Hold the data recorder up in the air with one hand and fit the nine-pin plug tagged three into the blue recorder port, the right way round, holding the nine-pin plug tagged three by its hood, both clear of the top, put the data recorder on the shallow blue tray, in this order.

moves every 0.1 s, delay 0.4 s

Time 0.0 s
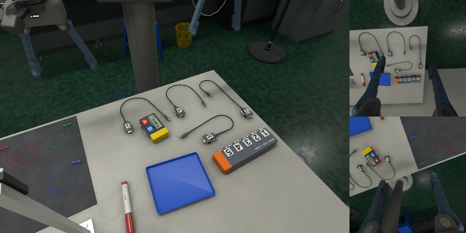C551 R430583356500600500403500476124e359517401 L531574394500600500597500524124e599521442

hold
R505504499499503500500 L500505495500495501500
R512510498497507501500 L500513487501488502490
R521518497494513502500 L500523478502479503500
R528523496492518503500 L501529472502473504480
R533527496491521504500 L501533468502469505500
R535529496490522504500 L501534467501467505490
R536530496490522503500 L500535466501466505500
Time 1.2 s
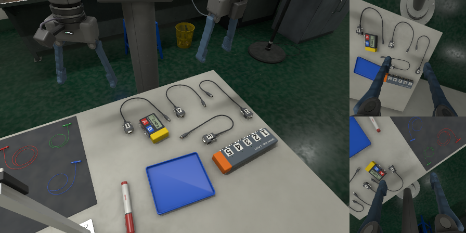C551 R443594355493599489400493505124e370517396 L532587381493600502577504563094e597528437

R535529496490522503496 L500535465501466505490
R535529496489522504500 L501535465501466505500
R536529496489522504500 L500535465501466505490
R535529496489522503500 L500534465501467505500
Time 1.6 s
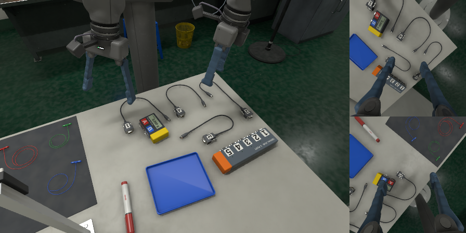C551 R455604353484597481406491533124e387517391 L531599370487599501547506588074e594537433

R535529497490522503500 L500534465501467505490
R534529497490522503500 L501534465501467505500
R533527497490521503500 L501534465501467505500
R529524497491518503500 L501531469500470504500
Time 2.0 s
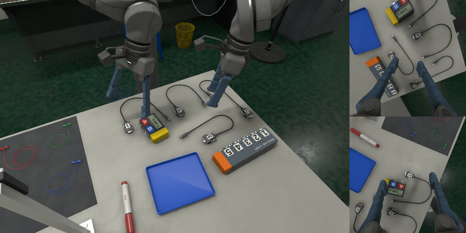C551 R467614351473593475418492557120e408520390 L532611358481598497509504600054e591545429

R523518498493514502500e539530514 L500525474500475503500
R515512499495509501500e523523509 L500516482499483502500
L500508490
hold
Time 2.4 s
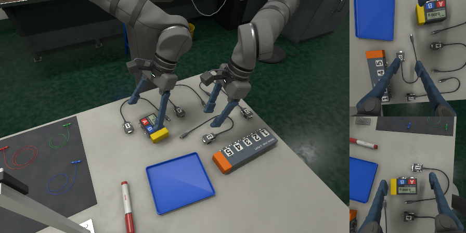C551 R479623350463589473436497577120e430528394 L532623346478597492471501596044e586553425

R501500500
L500500500500500500500
hold
hold
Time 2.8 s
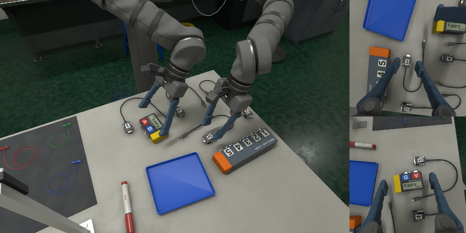C551 R483627350458587473445500584120e441537397 L532629341477597488453500588044e582558423

R500502500 L500501500
R500509500e499512500 L500508500
R500517500e499522500 L500516500
R500522500 L500521500
R500522500 L500521500
R500519500 L501519501
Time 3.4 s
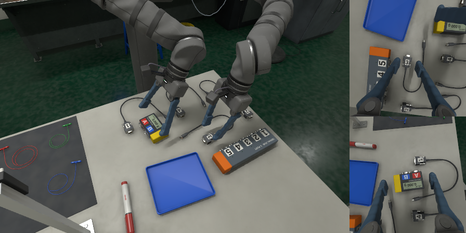C551 R484627350459587472445500583120e440537397 L532629341477597488453500588044e582558423

R500516500 L501516500
R500511500 L501511500
hold
hold
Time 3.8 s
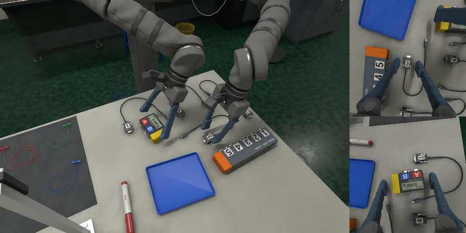C551 R484634349458587473445500584120e440543398 L532635341477597488453500588044e581561423

R500500500500500500460 L499500500500500500460
R500500500500500500460 L500500500500500500460
R500500500500500500460 L500500500500500500460
hold
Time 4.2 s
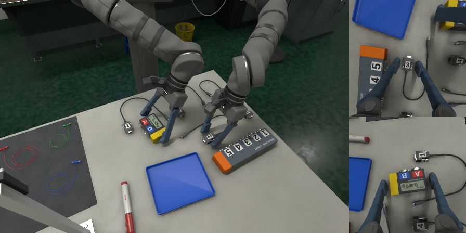C551 R484638349458587473445500583120e441547398 L532639341477597488453500588044e581563423

R500500500500500500460 L500500500500500500463
R500500500500500500490
R500500500501500500490
R500500500501500500490
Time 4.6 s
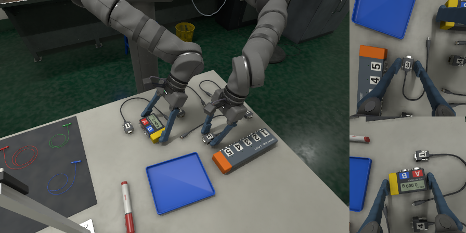C551 R484638349459587472445500583103e441547398 L532639341477597488453500588030e581563423

hold
hold
hold
hold
hold
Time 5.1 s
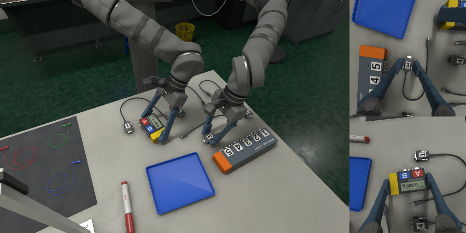C551 R484638349459587473445500583102e441547398 L532639341477597488453500588029e581563423

R500485500 L500485500
R500469500500499500500 L500470500
R502456499500494500500 L499453499500503500500
R504455499500488500500 L498449499500507500500
R507466499500483501500 L495457497500513500500
R508479499500479501500 L494470496501518500500
R510489500500478500500 L493484495501521500500
